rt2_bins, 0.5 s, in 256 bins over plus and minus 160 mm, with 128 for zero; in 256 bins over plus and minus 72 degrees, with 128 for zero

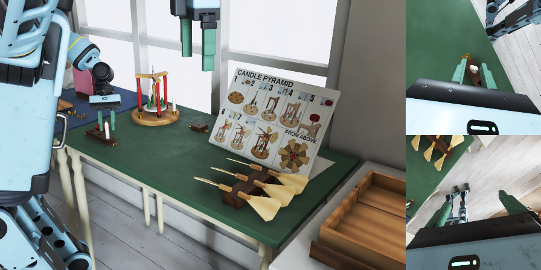R 352 -320 456, 0 0 -100, 0 -100 0, 110. L 229 344 63, -8 -47 -88, -98 17 0, 32. Base. Camera 117 -992 613, 32 86 -41, 94 -34 0

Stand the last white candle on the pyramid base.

0 128 128 128 128 128 128 0 126 128 124 128 128 128 255 128 128 128
